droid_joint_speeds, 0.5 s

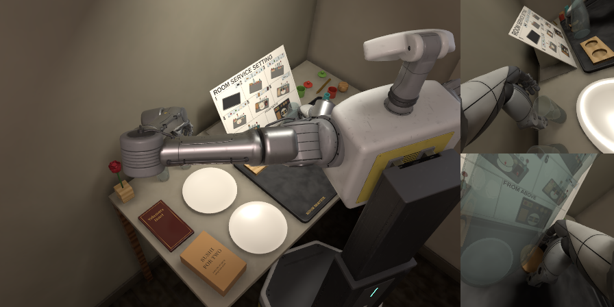R joints 13 13 -48 103 -15 -81 59, 536 -66 21, 2 0 -100, 100 -9 2, 46, tips 11 6 134, 17 88 136, 7 48 72, -11 45 64. L joints 38 93 -66 112 103 -25 -29, 516 461 154, 0 0 -100, -70 71 0, 64, tips 12 -12 134, 25 -92 136, 6 -91 136, -11 -91 131. Torso joints 854. Base. Camera -460 616 1282, 59 -21 -78, -34 -94 0

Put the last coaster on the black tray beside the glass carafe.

[0.03, -0.01, 0.04, 0.16, 0.04, -0.18, -0.08, 0.47, -0.002, -0.013, 0.000, 0.000, 0.017, 0.000, 0.000, 0.000, 0.006, 0.000, -0.002, 0.004, -0.03, -0.10, -0.09, -0.09, -0.05, 0.09, -0.04, 0.54, 0.003, -0.012, 0.000, 0.000, 0.016, 0.000, 0.000, 0.017, 0.000, 0.000, 0.017, 0.000, 0.005, 0.000, 0.000, 0.000]
